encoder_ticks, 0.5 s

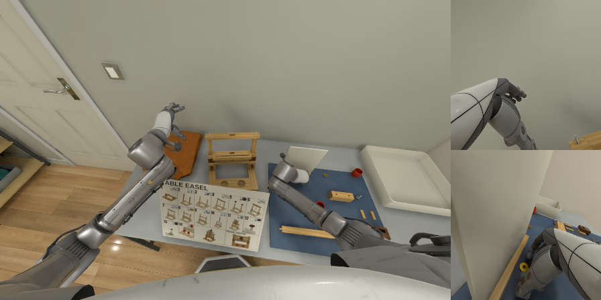R joints 10 29 -37 80 -10 -90 145, 533 -437 18, 31 -11 -94, -21 -98 5, 16, tips 16 28 122, 18 74 124, 7 47 80, -11 43 72. L joints 18 29 -37 117 -17 -48 69, 652 111 363, 59 -36 -72, -78 -6 -62, 104, tips 9 10 133, 25 -112 135, 6 -113 135, -11 -113 131. Torso joints 883. Base. Camera 130 -8 825, 62 -7 -78, -11 -99 0
2163,2382,1626,2959,1939,1025,3697,16,16,28,122,18,74,124,7,47,80,-11,43,72,2249,2374,1631,3385,1857,1498,2828,104,9,10,133,25,-112,135,6,-113,135,-11,-113,131,883,0,0,2048

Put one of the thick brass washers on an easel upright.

2163,2381,1626,2956,1938,1028,3698,10,17,33,122,18,69,124,7,47,80,-11,43,72,2249,2374,1631,3385,1857,1499,2828,104,9,10,133,25,-112,135,7,-113,135,-11,-113,131,883,0,0,2048
